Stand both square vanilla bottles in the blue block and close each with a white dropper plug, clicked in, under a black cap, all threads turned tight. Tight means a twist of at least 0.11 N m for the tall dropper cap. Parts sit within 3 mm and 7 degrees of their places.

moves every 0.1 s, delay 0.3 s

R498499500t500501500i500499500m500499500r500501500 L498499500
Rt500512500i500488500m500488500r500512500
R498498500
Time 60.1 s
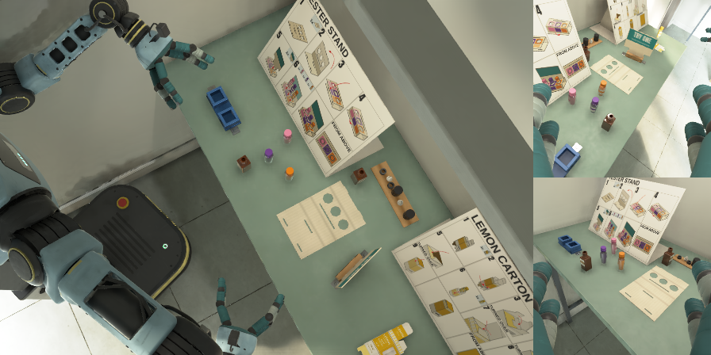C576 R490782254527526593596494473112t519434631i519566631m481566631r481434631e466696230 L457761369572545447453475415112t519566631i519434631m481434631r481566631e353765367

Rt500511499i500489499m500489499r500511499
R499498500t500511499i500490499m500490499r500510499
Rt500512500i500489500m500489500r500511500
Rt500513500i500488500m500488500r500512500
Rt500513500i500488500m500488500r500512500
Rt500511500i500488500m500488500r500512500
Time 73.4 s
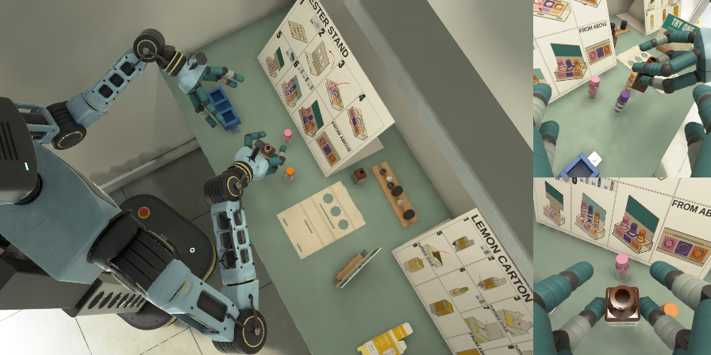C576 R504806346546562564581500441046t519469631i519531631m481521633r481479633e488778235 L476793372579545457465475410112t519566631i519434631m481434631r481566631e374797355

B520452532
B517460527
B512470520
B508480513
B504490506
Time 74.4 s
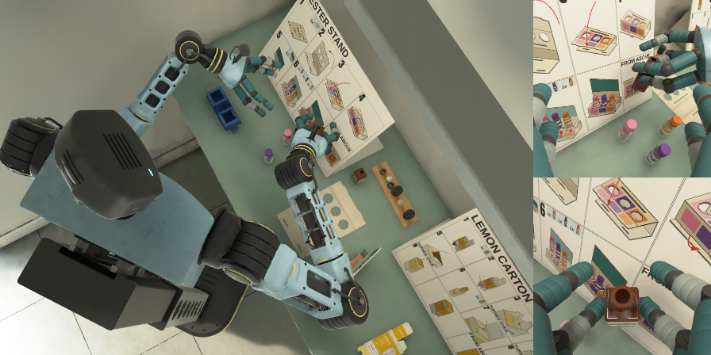C576 R533806359534562571590501457046t519469631i519531631m481521633r481479633e537778247 L501794380585545472482475405112t519566631i519434631m481434631r481566631e403798344

hold
L498499499
hold
hold
hold
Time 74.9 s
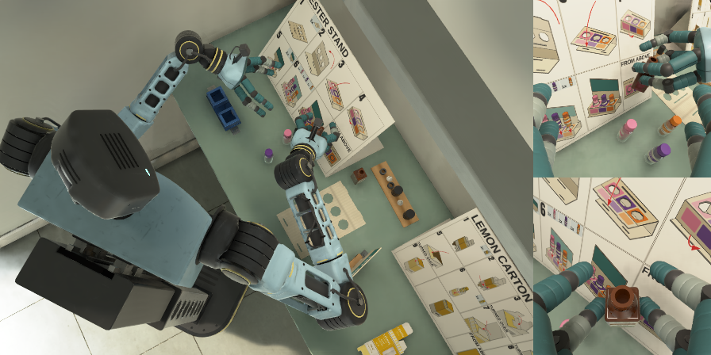C576 R533807359534562571590501457046t519469631i519531631m481521633r481479633e537778247 L501794380585545472482475405112t519566631i519434631m481434631r481566631e404797344

L487500498500498500500
L474500496500497501500
L461500493500495502500
R497499500 L453501492500495502500e471512480
R491499503500497500500 L448503491500494502500e467512476
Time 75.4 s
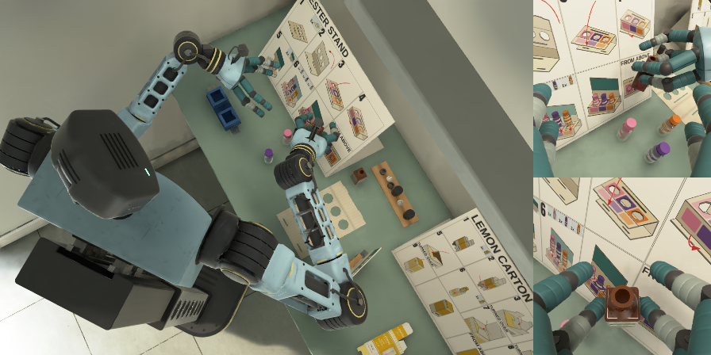C576 R533807359534562571590501457046t519469631i519531631m481521633r481479633e537778247 L499794379585545473483475405112t519566631i519434631m481434631r481566631e403798344

R484499507500494500500 L444505491500493503500e464510473
R473500512500490500500 L440507490500492503500e460508470
R462500518500486500500 L437509490499491504500e458506466
R452500523500482500500 L435513489499491504500e456502462
R444500527500479500500 L435516490500490504500e457498458
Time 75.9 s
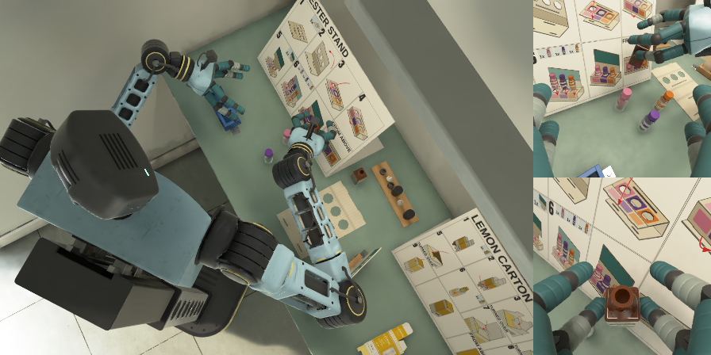C576 R529807361530562573592501461046t519469631i519531631m481521633r481479633e537780249 L477795377586548482494475403112t519566631i519434631m481434631r481566631e387803334

R439500529501477500500 L436519489500490504500e458494454
R437500530501476500500 L438523489500490504500e461489451
R437500530501475500500 L440526489500490505500e466485449
R438500530500476500500 L443530490500489505500e471481449
R439501529500476500500 L447533491500489505500e477479450
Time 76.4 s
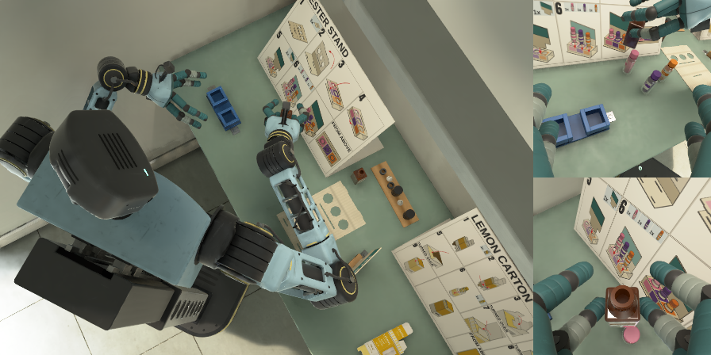C576 R508807372510562578599500487046t519469631i519531631m481521633r481479633e533787261 L452802374585552494509474404112t519566631i519434631m481434631r481566631e369803316

R440502529500477501500 L450536492500489505500e483478453
R442504527500477501500 L455539492500489505500e490479457
R445505526500478501500 L459541492500489505500e495480462
R448508524500479501500 L464542493500489505500e499482468
R452511523500481500500 L468542493500490504500e502485474
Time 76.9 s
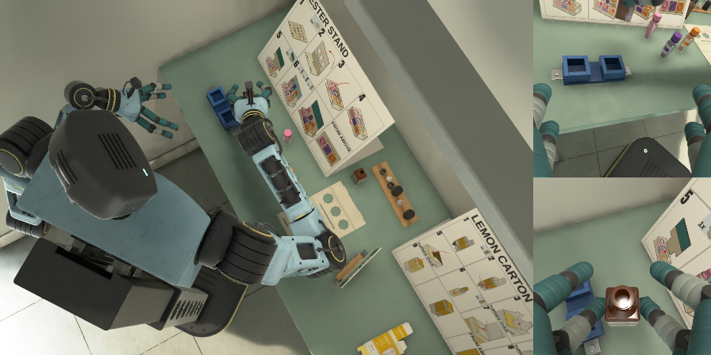C576 R486808384487562578599500516046t519469631i519531631m481521633r481479633e530791275 L432813372582556506523475406112t519566631i519434631m481434631r481566631e360796300

R460517519501484500500 L473541494500491504500e504488479
R469521514501488500500 L477540495500491504500e506492484
R482522507 L482538495500492504500e507494488
R491519502500496501500 L485536495500492504500e507496491
R497513500 L488532496500493503500e507498494
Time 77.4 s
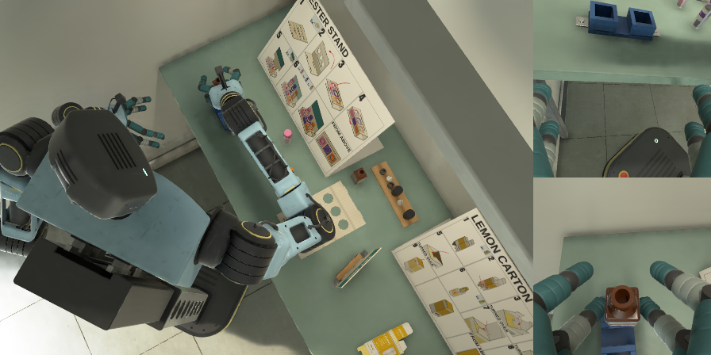C576 R465814395467562571590499543046t519469631i519531631m481521633r481479633e523792292 L418832371577561518539477411112t519566631i519434631m481434631r481566631e360789286

L491528497500495503500e507500496
R500502499 L494519498500496502500e505500498
Le503500499
hold
hold
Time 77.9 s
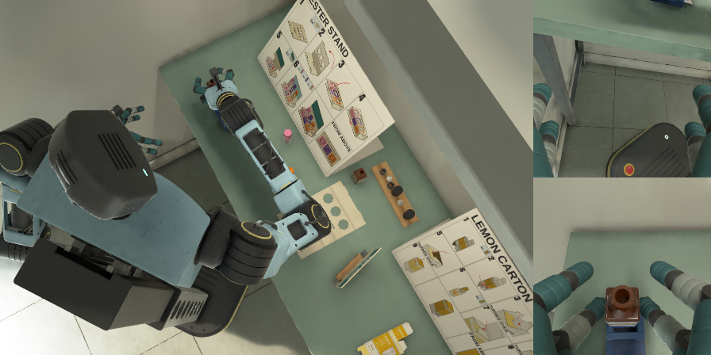C576 R462819396464562570589500546046t519469631i519531631m481521633r481479633e522792293 L413845370573564525547479415112t519566631i519434631m481434631r481566631e362788284

hold
hold
hold
hold
R501499499 L500499498
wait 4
R500501499
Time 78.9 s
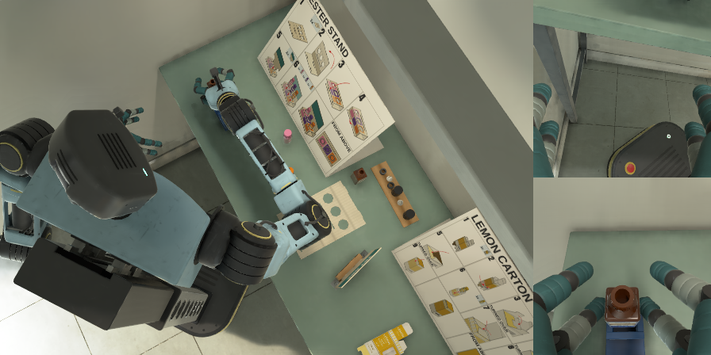C576 R463819396464562570589500546046t519469631i519531631m481521633r481479633e522792292 L413845370572564525548479415112t519566631i519434631m481434631r481566631e363788283

R501503499
R501505498
R501506498
R501507498
R502507499
R502507499
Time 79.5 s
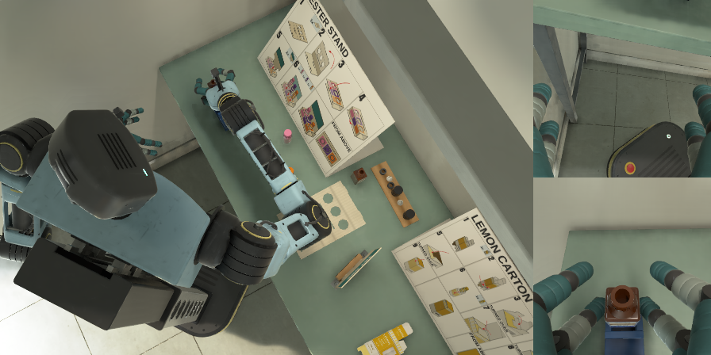C576 R463820396464562570589500546046t519469631i519531631m481521633r481479633e522792292 L413845370572564525548479415112t519566631i519434631m481434631r481566631e363788283

R501506499
R500506499
R500506499
R500506499
R500506499
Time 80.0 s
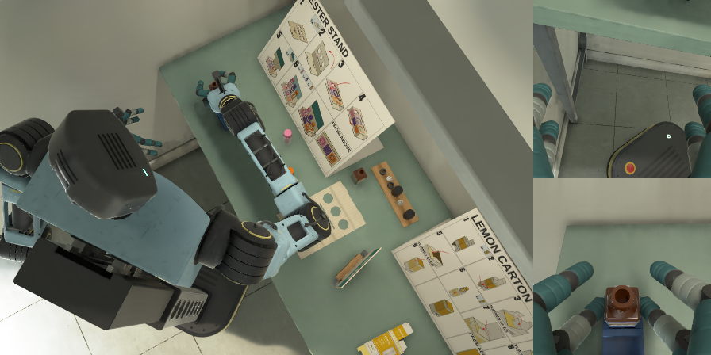C576 R464824396464562570589500546046t519469631i519531631m481521633r481479633e522793291 L413845370572564525548479415112t519566631i519434631m481434631r481566631e363788283

R500506499
R500506499
R500506499
R500506499
R500506499
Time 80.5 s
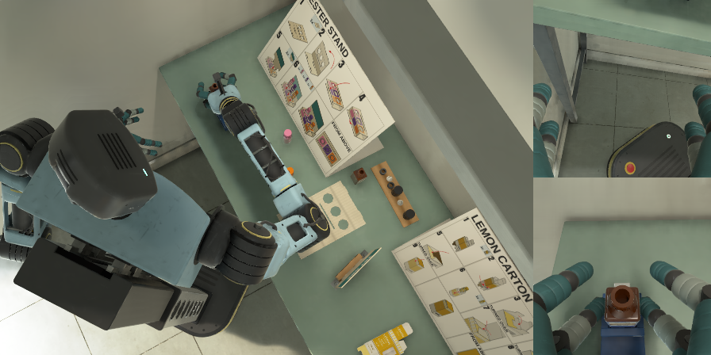C576 R464826396464562570589500546046t519469631i519531631m481521633r481479633e521793291 L413845370572564525548479415112t519566631i519434631m481434631r481566631e363788283

R500506499
R500506499
R500506499
R500505499
hold
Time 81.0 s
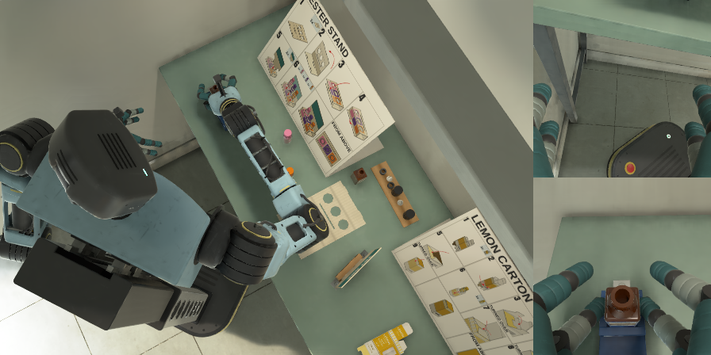C576 R464829396464562570589500546046t519469631i519531631m481521633r481479633e520794291 L413845370572564525548479415112t519566631i519434631m481434631r481566631e363788283

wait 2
Rm500494499r500506499
R500500499m500500501r500499500
R500492499t500498500i500502500m500502500r500498500
R500483499500499500500t500495500i500505500m500504499r500496499
R500471499t500496500i500504500m500504499r500496499
R499462499t500501500i500499500m500504499r500496499e509493507
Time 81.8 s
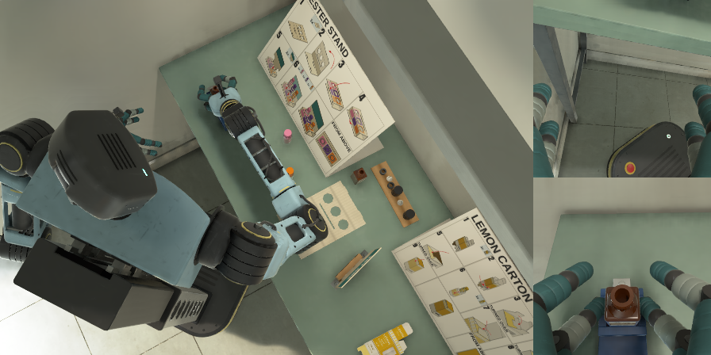C576 R464830396464562570589500546046t519469631i519531631m481522634r481478634e520794290 L413845369572564525548479415112t519566631i519434631m481434631r481566631e363788283

R499454499t500504500m500510499r500490499e509491509
R500447499m500507499r500493499e509489512
R500442499m500504499r500496499e508488515
R500439499e507487518
R501439498m500499499e507486519
